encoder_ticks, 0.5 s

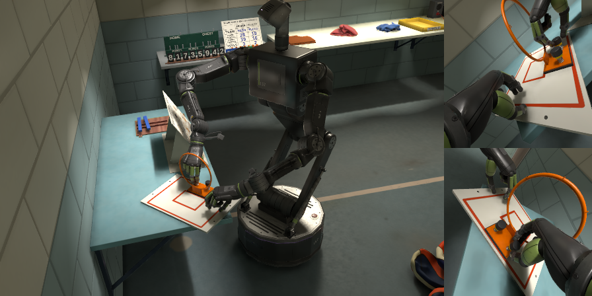R joints 80 26 -110 86 43 -38 55, 562 -50 768, 9 -4 -100, 84 54 6, 23, tips 15 28 124, 24 65 125, 6 66 125, -10 40 65, -21 39 59. L joints 39 21 -31 54 88 -45 -67, 631 137 739, 26 -32 -91, -57 71 -41, 30, tips 15 -25 124, 24 -69 125, 6 -70 125, -10 -40 66, -22 -39 59. Torso joints 381. Base. Camera 1428 1037 1724, -59 -62 -51, -70 71 -6
2957,2343,799,3028,2533,1619,2673,23,15,28,124,24,65,125,6,66,125,-10,40,65,-21,39,59,2497,2287,1697,2664,3055,1537,1285,30,15,-25,124,24,-69,125,6,-70,125,-10,-40,66,-22,-39,59,381,0,0,2048

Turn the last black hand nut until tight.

2900,2307,872,3047,2411,1387,2944,18,15,31,124,24,65,125,6,63,125,-10,40,66,-21,39,60,2492,2283,1699,2653,3060,1538,1269,42,14,-12,125,24,-69,125,6,-70,125,-10,-40,66,-21,-39,60,380,0,0,2048
